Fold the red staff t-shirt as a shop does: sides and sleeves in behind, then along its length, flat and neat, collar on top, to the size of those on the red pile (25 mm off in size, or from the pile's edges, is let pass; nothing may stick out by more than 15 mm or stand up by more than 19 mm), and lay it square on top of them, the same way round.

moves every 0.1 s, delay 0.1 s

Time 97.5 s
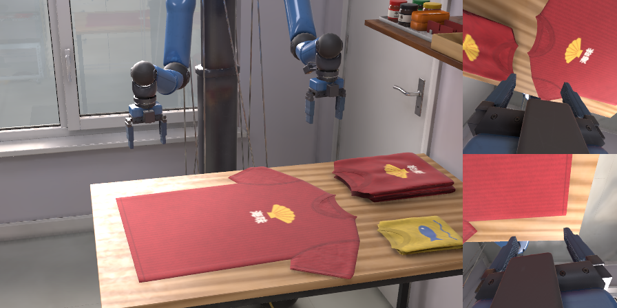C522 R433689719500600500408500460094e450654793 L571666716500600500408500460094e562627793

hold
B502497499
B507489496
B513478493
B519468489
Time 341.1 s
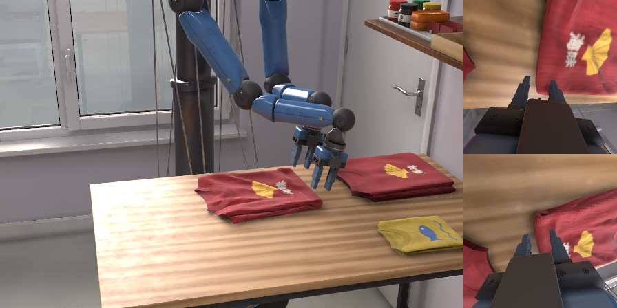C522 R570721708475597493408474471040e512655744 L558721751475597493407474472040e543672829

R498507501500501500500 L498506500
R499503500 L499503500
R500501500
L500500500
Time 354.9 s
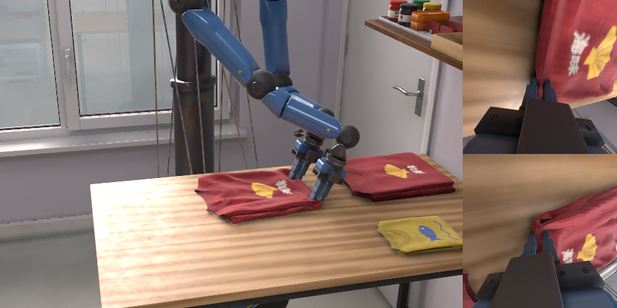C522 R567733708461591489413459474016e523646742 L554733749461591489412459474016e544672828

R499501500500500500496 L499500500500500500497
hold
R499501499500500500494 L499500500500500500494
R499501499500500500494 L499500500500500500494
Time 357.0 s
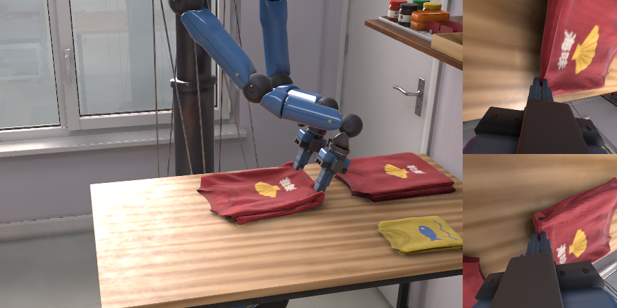C522 R570723709462592488412460474005e520649744 L556723750461591489412459474005e544672828

R509487503500500498500 L509487503500499498500
R509487503500500497500 L509487503500500498500
R510487503500500497500 L510487503500500498500
R511487504499499496500 L511487504500500498500
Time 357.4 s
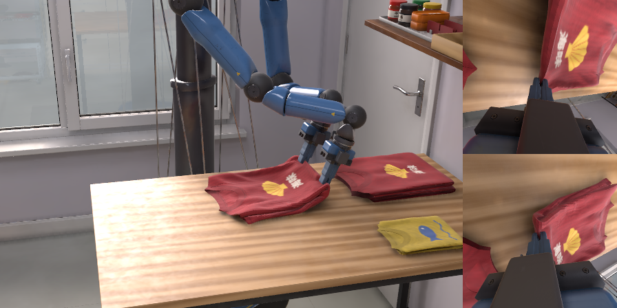C522 R574717710465593489411463474004e521649745 L561717751463592488412461474005e545672828

R512487504499499496500 L512488504500500497500
R511489504500500497500 L512489504501500497500
R511490503500500497500 L510490503
R508494502 L507493502500500499500
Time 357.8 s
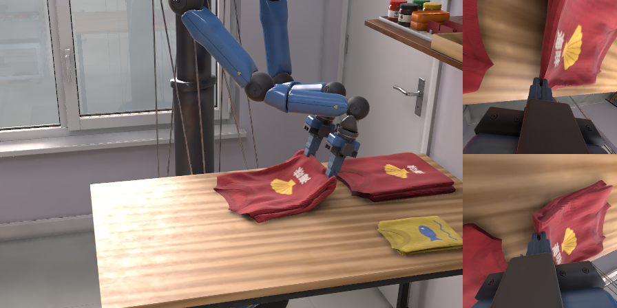C522 R579712712470595488409468474004e521648746 L566712753467594489410465473005e546671828

R505496501500500498500 L505496502500500499500
hold
hold
hold
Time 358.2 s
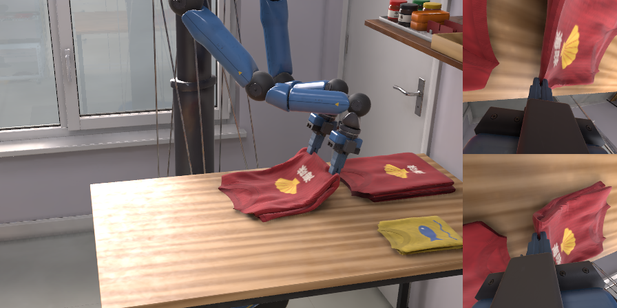C522 R581710712472595487408470474004e522648746 L568710753468594488410466473005e547671827

hold
hold
L499500500
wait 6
B500501500
B505509500
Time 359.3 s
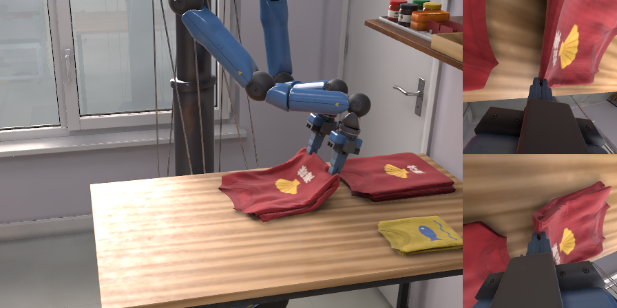C522 R581710712472595487408470474004e522648746 L567710753468594489410466473005e547671827

B512520500
B519532500
B525541500
B529547501
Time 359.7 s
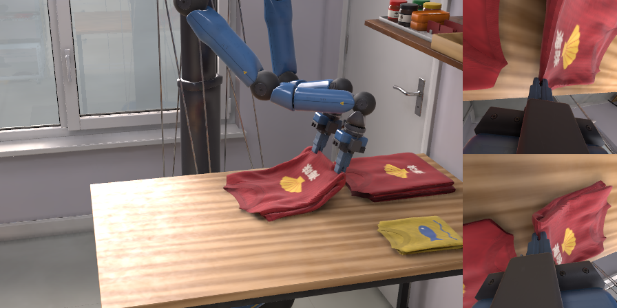C522 R585710714473595488408470474004e530648748 L572710754468594489410467473005e555671830

B530549501
B529548501
B526543500
B522536500
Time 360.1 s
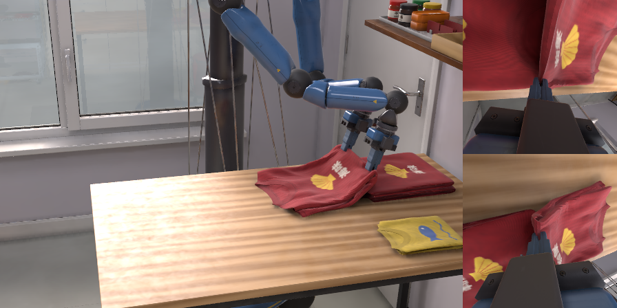C522 R615711722472595487409469474004e555648755 L601710762467594488410465473005e580671837

B517528500
B511517500
hold
L497499499500500499495
